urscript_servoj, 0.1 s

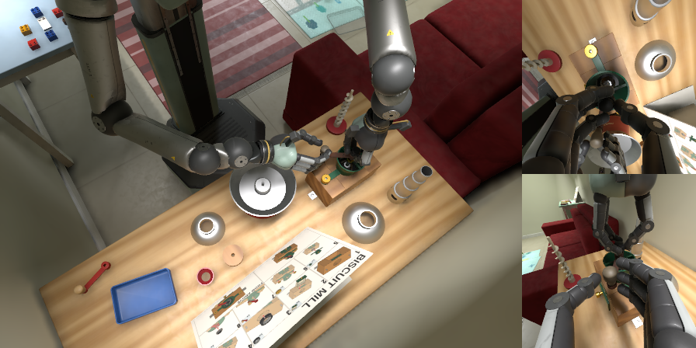R joints 10 24 -17 101 -48 -9 118, 580 -27 191, 50 81 -31, 85 -52 0, 22, tips 0 -21 145, 23 19 147, 0 19 147, -23 19 147. L joints 94 -1 -115 49 -73 20 -77, 653 39 195, 0 -1 -100, 78 -63 0, 21, tips 0 16 144, 23 -3 142, 0 -23 147, -23 -5 142. Torso joints 801. Base. Camera 741 -427 977, -26 28 -92, 70 72 2
servoj([0.1814, 0.4168, -0.3005, 1.7575, -0.8363, -0.1622, 2.0598]) # right
rq_move(210) # right
set_thumb([0.000, -0.021, 0.145]) # right
set_index([0.023, 0.019, 0.147]) # right
set_middle([0.000, 0.019, 0.147]) # right
set_ring([-0.023, 0.019, 0.147]) # right
servoj([1.6489, -0.0141, -2.0124, 0.8588, -1.2691, 0.3470, -1.3375]) # left
rq_move(212) # left
set_thumb([0.000, 0.016, 0.144]) # left
set_index([0.023, -0.003, 0.142]) # left
set_middle([0.000, -0.023, 0.147]) # left
set_ring([-0.023, -0.005, 0.142]) # left
set_torso([0.801])
set_base([0.000, 0.000, 0.0000])

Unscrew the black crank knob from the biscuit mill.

servoj([0.1755, 0.4143, -0.3045, 1.7427, -0.8278, -0.1528, 2.0414]) # right
rq_move(211) # right
servoj([1.6177, 0.0001, -1.9589, 0.8528, -1.2945, 0.2883, -0.8737]) # left
rq_move(242) # left
set_thumb([0.000, 0.006, 0.140]) # left
set_index([0.023, -0.008, 0.144]) # left
set_middle([0.000, -0.007, 0.143]) # left
set_ring([-0.023, -0.010, 0.144]) # left
set_torso([0.808])
set_base([0.000, 0.000, -0.0003])
